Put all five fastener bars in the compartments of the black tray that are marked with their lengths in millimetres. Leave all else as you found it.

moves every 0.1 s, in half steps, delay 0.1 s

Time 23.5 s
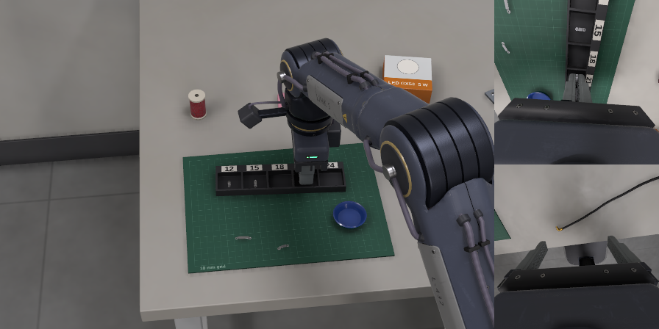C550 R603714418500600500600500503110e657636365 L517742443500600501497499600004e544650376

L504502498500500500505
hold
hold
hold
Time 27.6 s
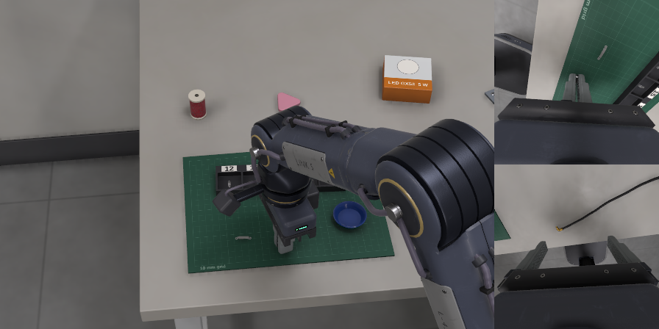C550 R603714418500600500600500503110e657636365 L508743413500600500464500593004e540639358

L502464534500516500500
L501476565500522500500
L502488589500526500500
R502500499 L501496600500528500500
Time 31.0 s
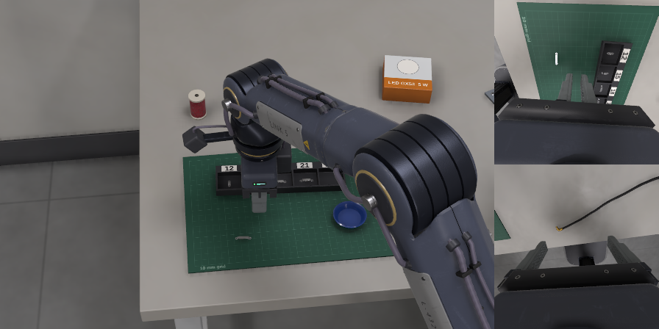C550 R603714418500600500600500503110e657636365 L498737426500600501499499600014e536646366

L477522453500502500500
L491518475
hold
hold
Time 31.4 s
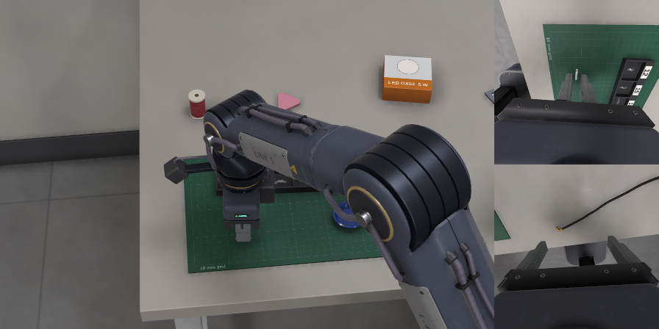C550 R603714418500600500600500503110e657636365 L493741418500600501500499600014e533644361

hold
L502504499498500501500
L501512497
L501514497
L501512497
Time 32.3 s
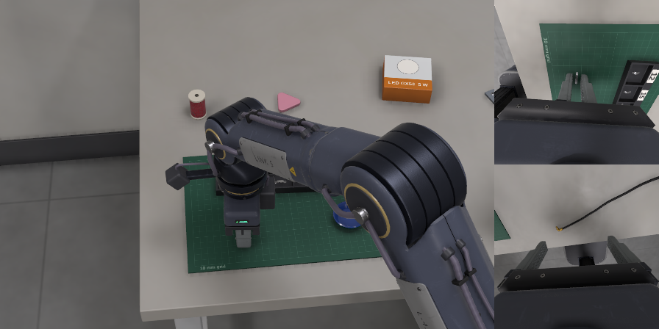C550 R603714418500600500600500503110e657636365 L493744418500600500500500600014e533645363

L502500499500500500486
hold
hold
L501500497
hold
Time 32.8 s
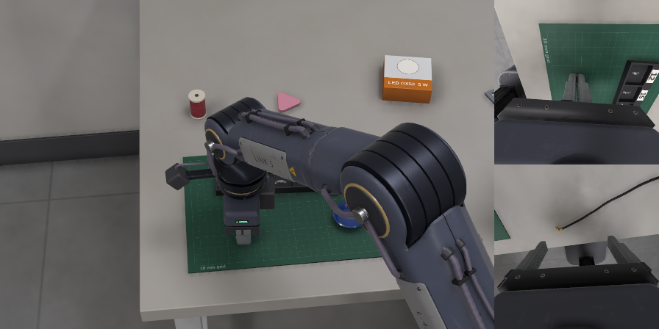C550 R603714418500600500600500503110e657636365 L493744418500600500500500600003e533645363

hold
hold
hold
L501484497
L504470498
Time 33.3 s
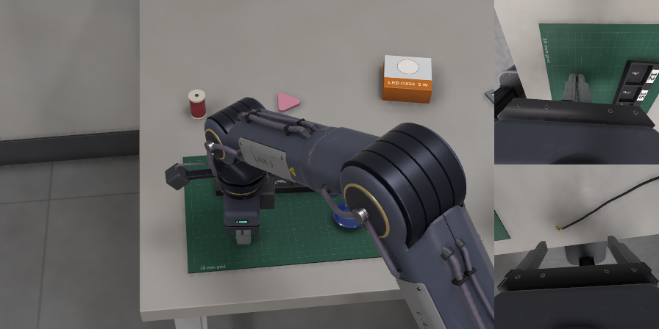C550 R603714418500600500600500503110e657636365 L493744418500600500500500600003e533645363

L514462507
L528466518
L545474532500498500500
L559486544
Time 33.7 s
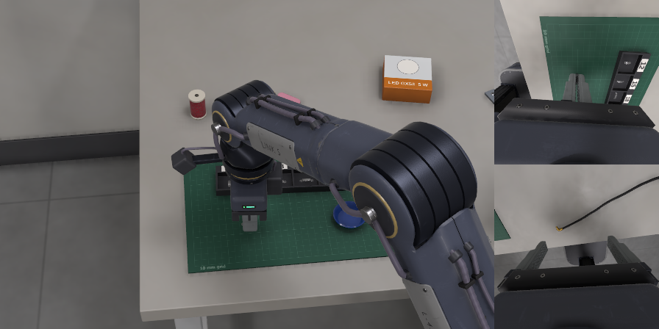C550 R603714418500600500600500503110e657636365 L497738420500600500500500600003e535643361

L568494551500498500500
L572498553
L575498554
L575498554502498499500
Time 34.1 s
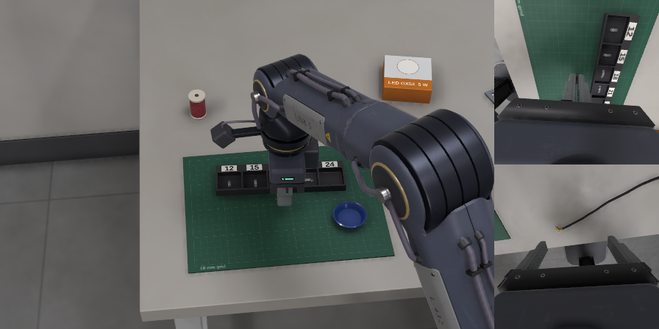C550 R603714418500600500600500503110e657636365 L510737431500600500498500600003e540644366

L570498550
L564498546
L550504535
L536508526500498500500
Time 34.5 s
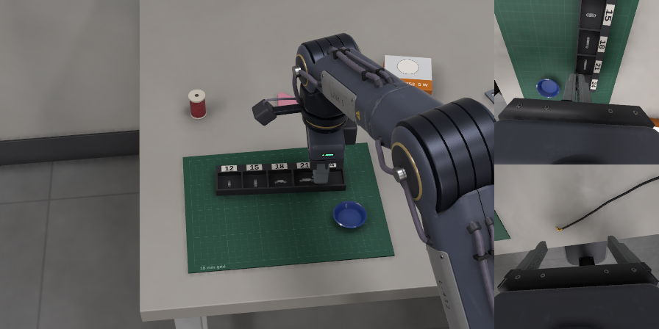C550 R603714418500600500600500503110e657636365 L524737441500600500497500600003e545646372

L519508513
hold
hold
hold
L502506499
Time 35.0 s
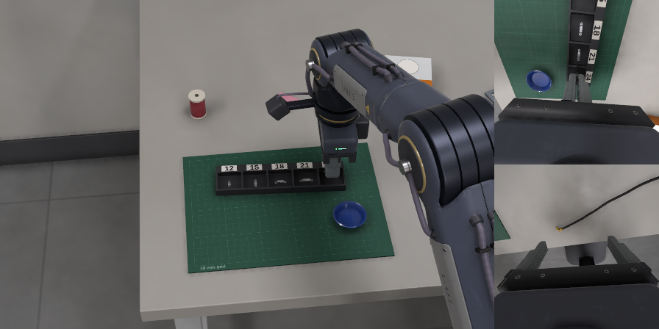C550 R603714418500600500600500503110e657636365 L527738444500600500496500600003e547648375

L504514500
L504518498
L502516499
L501512497
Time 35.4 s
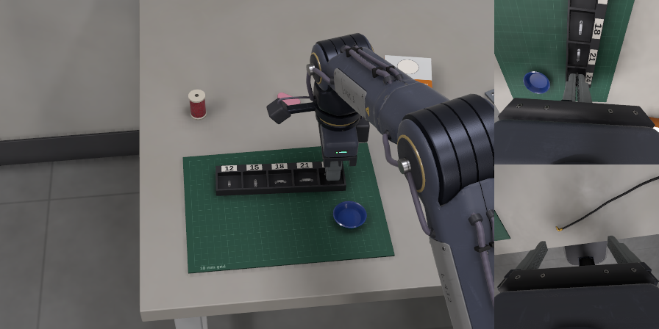C550 R603714418500600500600500503110e657636365 L528741444500600500496500600003e547648376

L502508499501502502510
L501502497501500502505
L501498497500500500500
hold
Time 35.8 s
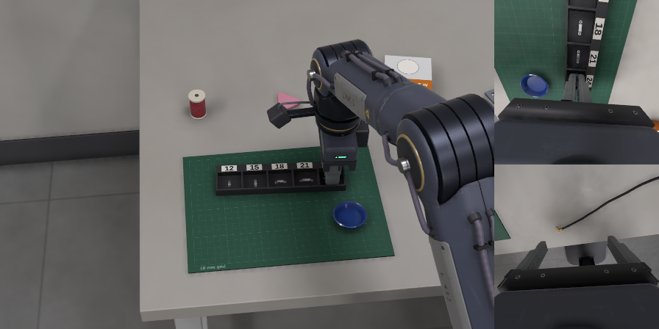C550 R603714418500600500600500503110e657636365 L527743444500600500497500600003e547649377

L502498499
hold
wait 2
L501484497
L501466497
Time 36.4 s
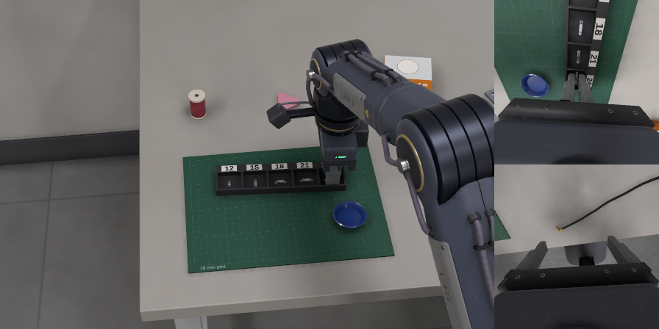C550 R603714418500600500600500503110e657636365 L527743444500600500497500600007e547649377

L502444495
L506432489500500500540
L510418478500500500540
L514412468500500500540
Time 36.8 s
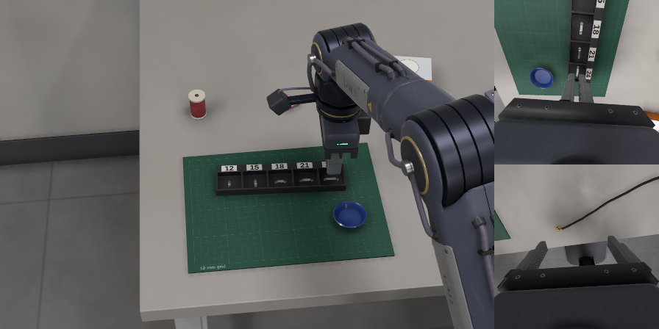C550 R603714418500600500600500503110e657636365 L528734443500600500497500600007e548646373

L518416452500500500540
L521428445500500500535
L519446445
L515462454
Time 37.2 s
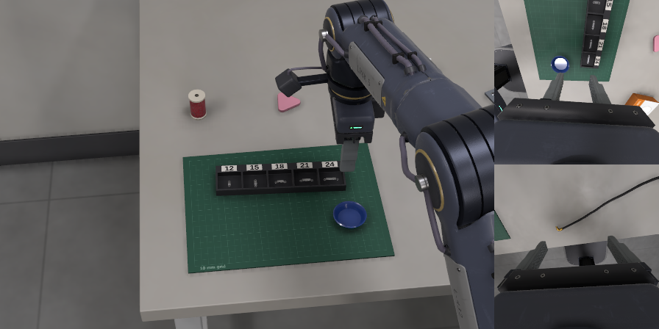C550 R603714418500600500600500503110e657636365 L531718435500600501497499600047e549637361

L510482474
L506492489
hold
hold
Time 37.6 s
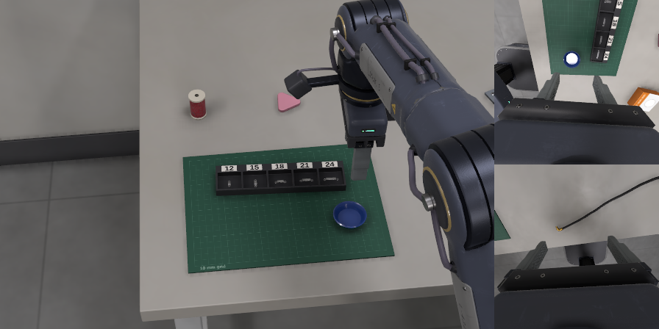C550 R603714418500600500600500503110e657636365 L533713429500600500497500600060e548634354

hold
hold
hold
hold
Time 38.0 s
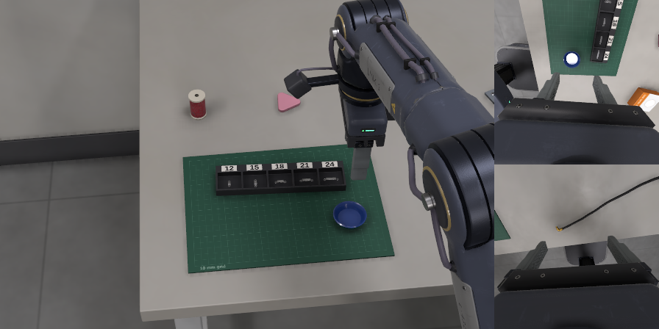C550 R603714418500600500600500503110e657636365 L533713429500600500497500600060e548634354

hold
hold
hold
hold
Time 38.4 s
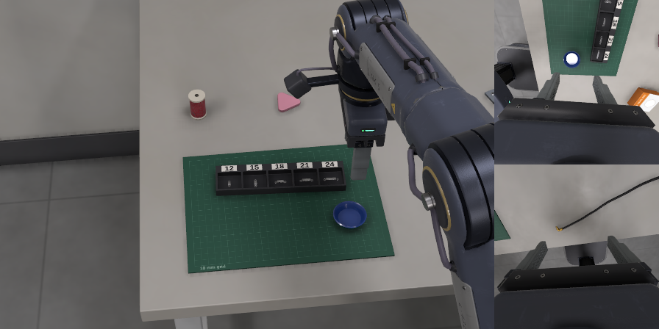C550 R603714418500600500600500503110e657636365 L533713429500600500497500600060e548634354

done
